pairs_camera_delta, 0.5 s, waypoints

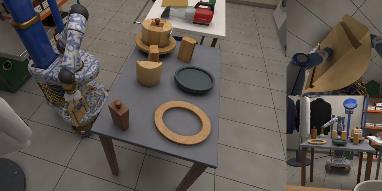R -393 69 1062, -9 64 76, -99 -14 1, 76, tips 0 -11 147, 52 33 148, -55 34 148. Base. Camera 1540, 3 -64 -77

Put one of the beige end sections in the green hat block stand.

position x=+3 y=-78 z=-94 rotation rx=+0.1 ry=-0.1 rz=+0.1 grip=-15 thumb thumb_x=+0 thumb_y=+14 thumb_z=-7 index index_x=-6 index_y=-9 index_z=+1 middle middle_x=+8 middle_y=-10 middle_z=+1 | base forward=+0 left=+0 turn_left=+0.0
